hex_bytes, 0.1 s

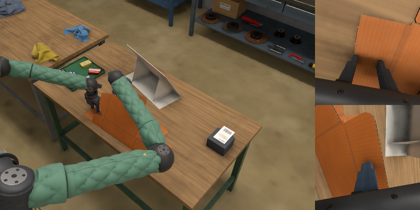R -169 1199 1272, 13 89 44, 57 -43 70, 0. L -394 1456 1396, 0 100 0, 78 0 -62, 40. Base. Camera 2251, 1 71 70, 100 -1 0

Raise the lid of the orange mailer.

82772B73B800800800FEE800800800800800800A33800800800
